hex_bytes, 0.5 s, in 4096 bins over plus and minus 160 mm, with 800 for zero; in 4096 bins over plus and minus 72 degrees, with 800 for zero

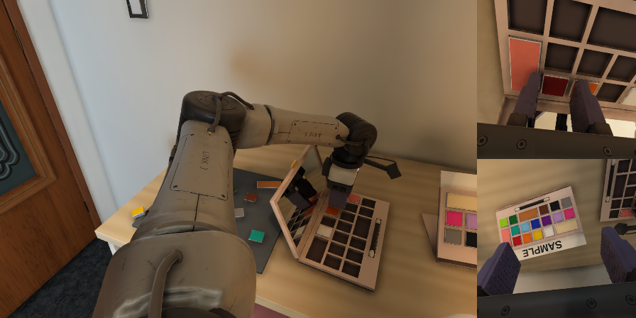R 420 202 363, 0 100 0, -91 0 41, 94. L 235 473 557, 0 100 0, -48 0 -88, 37. Base. Camera 1290, -1 54 84, 100 3 0

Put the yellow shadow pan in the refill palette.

80080080080080080000083DADC51F81E82187554D800800800
